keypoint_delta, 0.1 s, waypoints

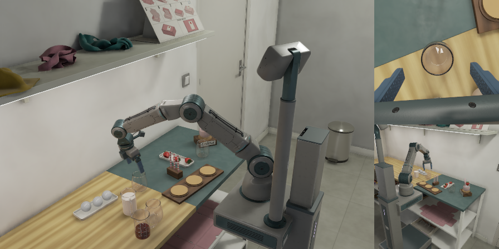R -269 870 1433, 19 97 17, 64 1 -76, 104. Base. Camera 1015, -1 42 91, 100 2 0

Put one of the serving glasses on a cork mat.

R510576500500501500500501500 B500500500
